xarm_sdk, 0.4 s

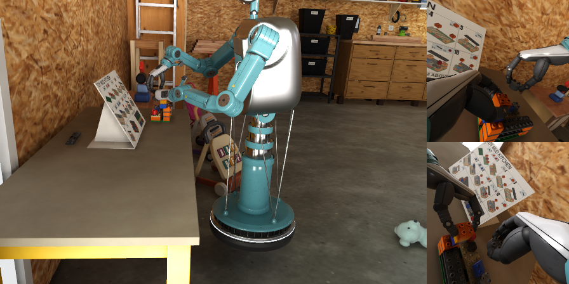R 537 -170 874, 2 1 -100, 88 48 2, 24, tips 15 28 124, 22 67 125, 4 69 125. L 496 -105 846, -4 -91 -41, -100 5 -1, 26, tips 16 -28 124, 21 -68 125, 5 -69 125. Base. Camera 442 1774 1223, -11 -95 -31, -99 10 5
right.set_servo_cartesian([536.9, -169.9, 874.1, 178.9, -0.1, 118.8])
right.set_gripper_position(213)
right.move_thumb(15.0, 28.5, 123.9)
right.move_index(22.0, 66.6, 125.0)
right.move_middle(4.4, 68.6, 124.6)
left.set_servo_cartesian([496.2, -105.1, 846.1, -179.1, -65.5, -93.6])
left.set_gripper_position(229)
left.move_thumb(15.7, -27.6, 123.7)
left.move_index(20.8, -68.1, 124.9)
left.move_middle(4.8, -68.9, 124.6)
base.move(0.0, 0.0, 0.0)

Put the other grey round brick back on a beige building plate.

right.set_servo_cartesian([539.5, -173.4, 818.1, 177.8, -1.1, 89.0])
right.set_gripper_position(80)
right.move_thumb(18.0, 45.5, 118.9)
right.move_index(20.9, 53.9, 121.1)
right.move_middle(4.7, 63.3, 122.7)
left.set_servo_cartesian([495.5, -104.8, 841.4, -179.7, -65.1, -93.1])
left.set_gripper_position(99)
left.move_thumb(14.6, -49.7, 116.7)
left.move_index(20.0, -51.8, 119.9)
left.move_middle(5.0, -61.6, 121.8)
base.move(0.2, 0.1, 0.0)
